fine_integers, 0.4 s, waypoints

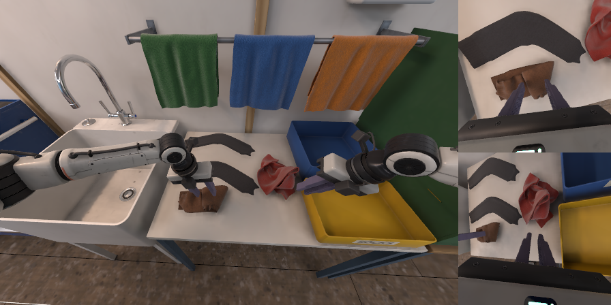R 415 -241 931, 29 30 -91, -24 -89 -38, 18. L 450 88 847, 10 -20 -98, -5 -98 19, 54. Base. Head 0 45. Camera 151 0 1360, 71 0 -71, 0 -100 0
41482,-24108,93091,-27331,4173,-3537,1766,45022,8824,84713,29422,-603,1488,5446,0,0,0,-3,7870

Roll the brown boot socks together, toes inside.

41484,-24047,93114,-27330,4169,-3537,1766,45048,8938,85089,29490,-637,1429,5446,19,-4,-6,16,7870
